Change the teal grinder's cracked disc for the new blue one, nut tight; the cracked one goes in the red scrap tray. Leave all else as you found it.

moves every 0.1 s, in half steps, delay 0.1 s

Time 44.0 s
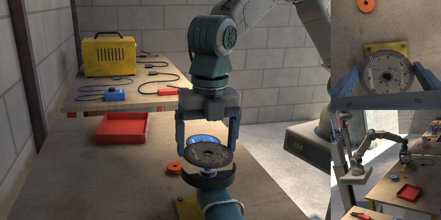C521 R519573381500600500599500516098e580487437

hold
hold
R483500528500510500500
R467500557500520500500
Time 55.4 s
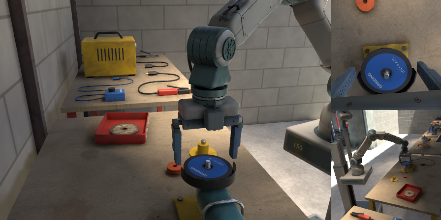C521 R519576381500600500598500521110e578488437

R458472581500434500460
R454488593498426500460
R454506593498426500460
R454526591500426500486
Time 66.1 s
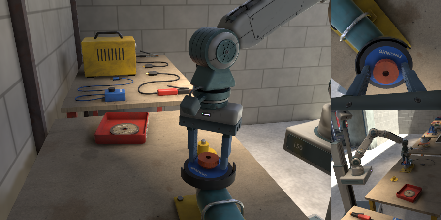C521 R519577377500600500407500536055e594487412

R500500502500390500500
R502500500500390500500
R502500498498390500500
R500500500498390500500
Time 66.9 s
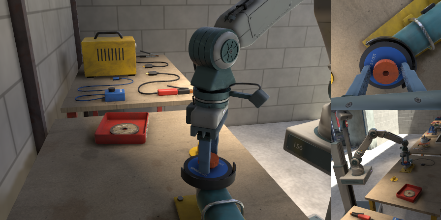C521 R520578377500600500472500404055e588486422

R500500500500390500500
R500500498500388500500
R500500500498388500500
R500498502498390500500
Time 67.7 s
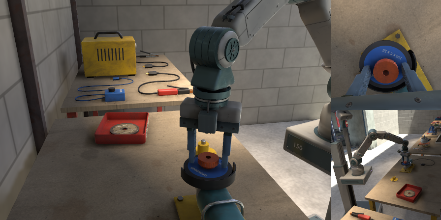C521 R520578377500600500598500480055e581488432

R500498500500390500500
R500500500500390500500
R500500502500390500500
R500500500498390500500
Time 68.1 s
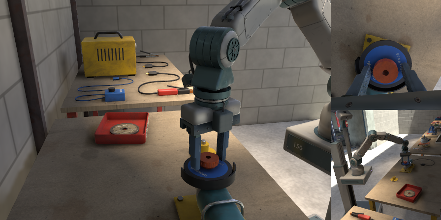C521 R520578377500600500581500559055e577490437

R500500500498390500500
R500500502500390500500e477518527
R500500500500390502500
R500500500498390500500
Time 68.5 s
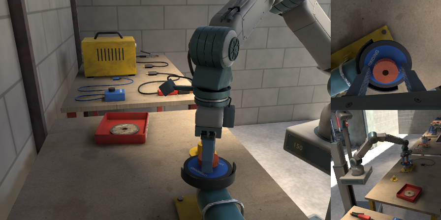C521 R520578377500600500512500599055e572493442

R500500500498390500500
R498500500500390500500
R500500500500398500500
R500500500500436500500
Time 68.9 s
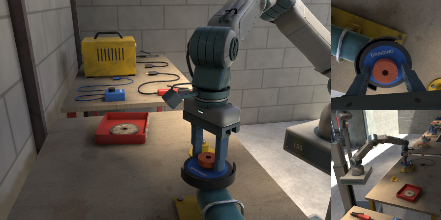C521 R519578377500600500435500576055e568497447

R500500502500476500500
hold
R502500498498500500460
R500500500500502500460
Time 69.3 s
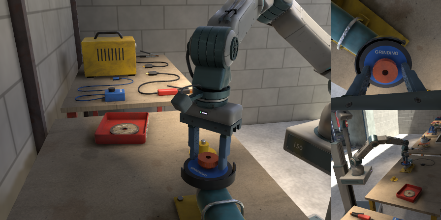C521 R519578377500600500422500562055e566499449

R500500500500502500460
R500500500500500500490
R500500500500508500490
R500500500500546500490
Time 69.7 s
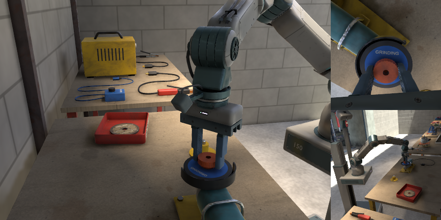C521 R520578377500600500422500563041e566499449

R500500500500586500500
R500500500500606500500e518482482
R500500500502610500500
R500500500502612498500
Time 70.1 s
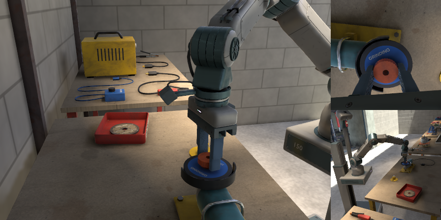C521 R520578377500600500475500597041e569496446

R500500500502612500500
R500500502502610500500
R500500502502610498500
R500500502502612498500
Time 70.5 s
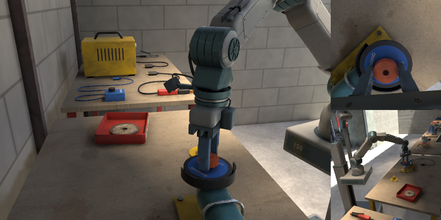C521 R520578377500600499555501584041e574492441

R500500502502612498500
R500502502502610498500
R500502502502610498500
R500502500502610498500e510494480
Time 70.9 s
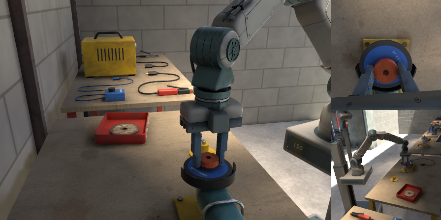C521 R519578377499600499599501516041e579489436

R502502500502610498500
R502502500500610496500
R502502500500612496500
R502502502500612498500
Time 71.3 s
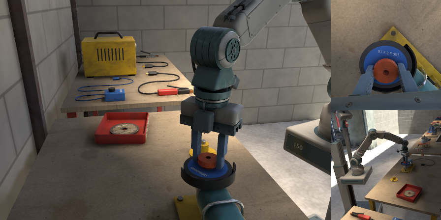C521 R519578377499600500579501438041e582487431

R502502502500610498500
R502502502500610498500
R502502502500612498500
R502502500500612498500
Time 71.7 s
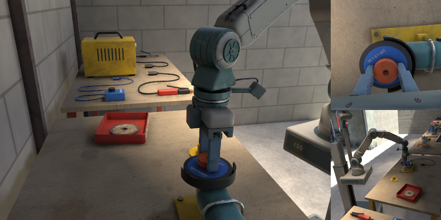C521 R519578377499600500508500400041e586486426

R502502500500610498500
R502502500500610498500
R500502502500610498500
R500502502500610498500
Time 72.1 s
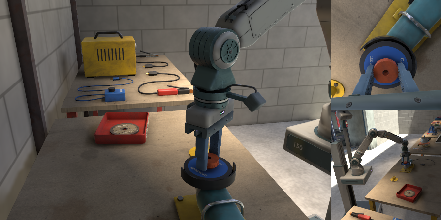C521 R519577377500600500432500427041e589486421

R500502502500612498500
R502502500502612498500
R502502500502610498500e508504482
R502502500502610498500
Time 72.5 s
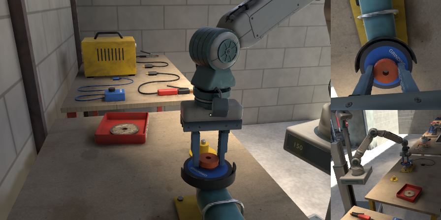C521 R519577377500600500400500501041e592486416

R500502502502610498500
R500502502500610498500
R500502502500604498500
R500502500500566498500
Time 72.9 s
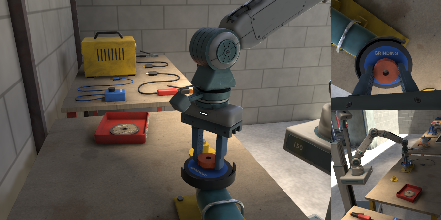C521 R519577377499600500433500574041e595487411

hold
hold
R500502500500500498500
hold
R500502502500500498514
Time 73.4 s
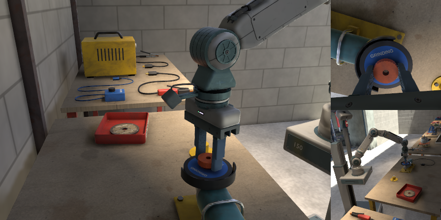C521 R519577377500600500448500586041e596487409

hold
hold
hold
R500500500500492500500
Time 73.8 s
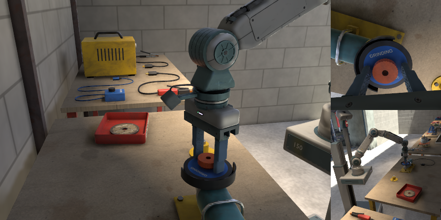C521 R519578378500600500448500586055e595488409

R500500500500454500500
R500500500498412500500
R500498500498394500500
R500498500498390500500
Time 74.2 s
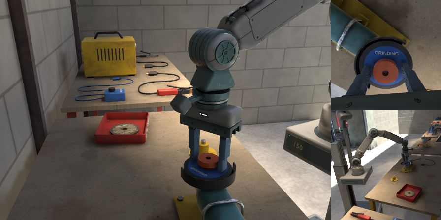C521 R519578378500600500417500556055e594487411

R500498498498388500500
R500500500500390502500
R500500500500390502500
R500500500498390500500
